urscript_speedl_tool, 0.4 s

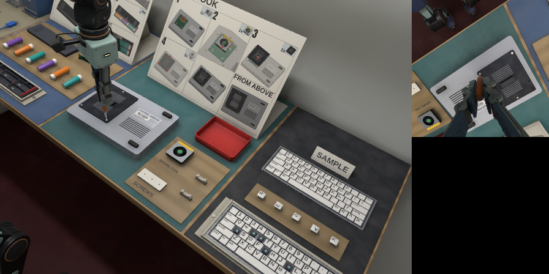R -203 626 704, 0 100 -1, -61 1 80, 11. Base. Camera 739, 7 73 68, 100 -9 0

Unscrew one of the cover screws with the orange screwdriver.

speedl(in_tool([0.002, -0.005, -0.008, 0.00, 0.02, 1.87]), a=5)
rq_move(244)
set_base([0.000, 0.000, 0.000])
